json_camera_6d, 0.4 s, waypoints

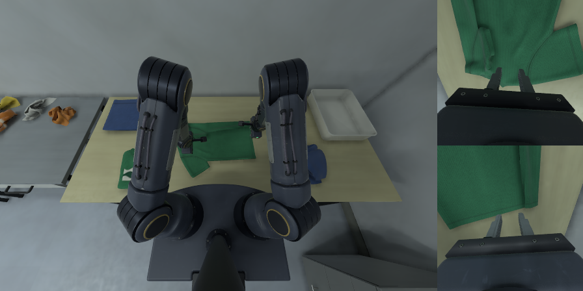R 197 -85 866, 0 12 99, 0 -99 12, 36. L -155 -1 823, 0 14 99, 0 99 -14, 36. Base. Head 0 62. Camera 813, 0 -47 -88
{"right": {"position": [0.197, -0.085, 0.866], "rotation": [-1.000, 0.002, -0.005, -0.003, -0.993, 0.116], "gripper": 0.036}, "left": {"position": [-0.155, -0.001, 0.823], "rotation": [1.000, -0.004, 0.003, 0.005, 0.990, -0.140], "gripper": 0.036}, "base": [0.000, 0.000, 0.000], "head": [-0.002, 1.083]}

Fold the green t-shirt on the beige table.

{"right": {"position": [0.204, 0.029, 0.839], "rotation": [-0.999, 0.045, -0.028, -0.052, -0.885, 0.463], "gripper": 0.036}, "left": {"position": [-0.144, 0.125, 0.789], "rotation": [0.999, -0.046, 0.024, 0.052, 0.883, -0.466], "gripper": 0.036}, "base": [0.000, 0.000, 0.000], "head": [0.000, 1.083]}
